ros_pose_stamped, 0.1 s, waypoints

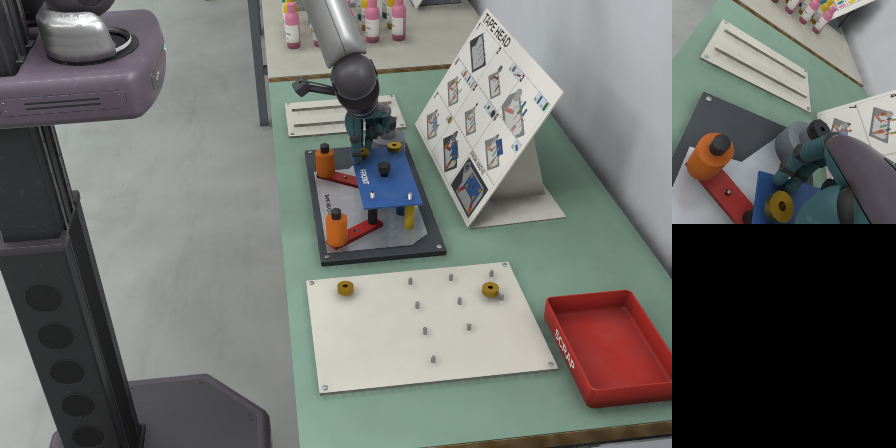R 492 138 92, 0 0 -100, 33 95 0, 38, tips 15 20 125, 23 74 126, 6 73 126, -10 41 66, -21 39 59. Base. Camera 330 -1174 845, 7 82 -57, 99 -11 -3
pose: {position: {x: 0.4921, y: 0.1383, z: 0.0915}, orientation: {x: 0.165, y: 0.986, z: -0.002, w: 0.003}}
gripper: {position: 0.0385}
thumb: {thumb_x: 0.0152, thumb_y: 0.0201, thumb_z: 0.1246}
index: {index_x: 0.0233, index_y: 0.0737, index_z: 0.1257}
middle: {middle_x: 0.0062, middle_y: 0.0734, middle_z: 0.1257}
ring: {ring_x: -0.0100, ring_y: 0.0406, ring_z: 0.0657}
little: {little_x: -0.0213, little_y: 0.0389, little_z: 0.0593}
base: {forward: 0.0000, left: 0.0000, turn_left: 0.000}

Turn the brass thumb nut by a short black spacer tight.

pose: {position: {x: 0.4871, y: 0.1617, z: 0.0928}, orientation: {x: 0.164, y: 0.986, z: -0.005, w: 0.009}}
gripper: {position: 0.0391}
thumb: {thumb_x: 0.0156, thumb_y: 0.0199, thumb_z: 0.1245}
ring: {ring_x: -0.0101, ring_y: 0.0405, ring_z: 0.0655}
little: {little_x: -0.0209, little_y: 0.0389, little_z: 0.0593}
base: {forward: -0.0001, left: 0.0000, turn_left: 0.000}
